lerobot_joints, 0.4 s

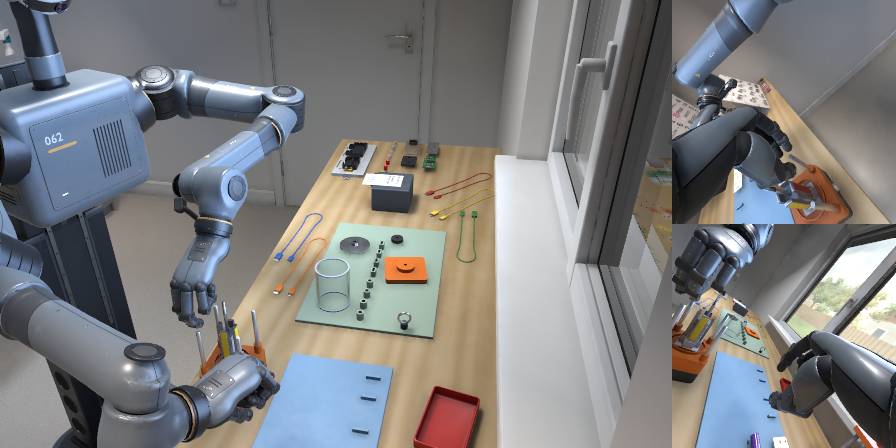R joints 64 34 -29 30 117 -87 -87, 694 -183 178, 4 50 -87, 8 86 50, 18, tips 17 23 123, 26 70 125, 6 44 75, -13 40 67. L joints 73 45 -75 115 71 -47 14, 488 -96 188, 2 -3 -100, -27 96 -3, 17, tips 16 -30 123, 25 -63 125, 6 -63 125, -13 -41 66. Torso joints 681. Base. Camera 1133 -595 797, -50 71 -49, 83 56 -3
{"right_j1.pos": 64.5, "right_j2.pos": 34.5, "right_j3.pos": -29.1, "right_j4.pos": 30.4, "right_j5.pos": 117.3, "right_j6.pos": -86.6, "right_j7.pos": -86.9, "right_grip.pos": 19, "right_thumb_x.pos": 17.1, "right_thumb_y.pos": 22.5, "right_thumb_z.pos": 123.4, "right_index_x.pos": 25.6, "right_index_y.pos": 70.2, "right_index_z.pos": 124.8, "right_middle_x.pos": 5.6, "right_middle_y.pos": 43.7, "right_middle_z.pos": 75.0, "right_ring_x.pos": -13.1, "right_ring_y.pos": 40.1, "right_ring_z.pos": 66.6, "left_j1.pos": 72.7, "left_j2.pos": 45.1, "left_j3.pos": -74.8, "left_j4.pos": 115.4, "left_j5.pos": 71.2, "left_j6.pos": -47.3, "left_j7.pos": 13.5, "left_grip.pos": 17, "left_thumb_x.pos": 16.3, "left_thumb_y.pos": -30.3, "left_thumb_z.pos": 123.5, "left_index_x.pos": 25.0, "left_index_y.pos": -63.3, "left_index_z.pos": 124.6, "left_middle_x.pos": 5.6, "left_middle_y.pos": -63.3, "left_middle_z.pos": 124.5, "left_ring_x.pos": -13.1, "left_ring_y.pos": -40.7, "left_ring_z.pos": 66.4, "t1.pos": 680.9, "forward.pos": 0.0, "left.pos": 0.0, "turn_left.pos": 0.0}

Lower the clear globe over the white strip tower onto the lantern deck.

{"right_j1.pos": 64.4, "right_j2.pos": 34.6, "right_j3.pos": -29.1, "right_j4.pos": 30.6, "right_j5.pos": 117.3, "right_j6.pos": -86.6, "right_j7.pos": -86.9, "right_grip.pos": 19, "right_thumb_x.pos": 17.1, "right_thumb_y.pos": 22.7, "right_thumb_z.pos": 123.4, "right_index_x.pos": 25.6, "right_index_y.pos": 70.4, "right_index_z.pos": 124.8, "right_middle_x.pos": 5.6, "right_middle_y.pos": 43.7, "right_middle_z.pos": 75.6, "right_ring_x.pos": -13.1, "right_ring_y.pos": 40.1, "right_ring_z.pos": 67.1, "left_j1.pos": 72.3, "left_j2.pos": 46.8, "left_j3.pos": -74.3, "left_j4.pos": 116.9, "left_j5.pos": 72.3, "left_j6.pos": -47.4, "left_j7.pos": 13.0, "left_grip.pos": 17, "left_thumb_x.pos": 16.4, "left_thumb_y.pos": -30.2, "left_thumb_z.pos": 123.5, "left_index_x.pos": 24.8, "left_index_y.pos": -63.3, "left_index_z.pos": 124.6, "left_middle_x.pos": 5.6, "left_middle_y.pos": -63.8, "left_middle_z.pos": 124.5, "left_ring_x.pos": -13.2, "left_ring_y.pos": -40.7, "left_ring_z.pos": 66.5, "t1.pos": 680.8, "forward.pos": 0.0, "left.pos": 0.1, "turn_left.pos": 0.0}
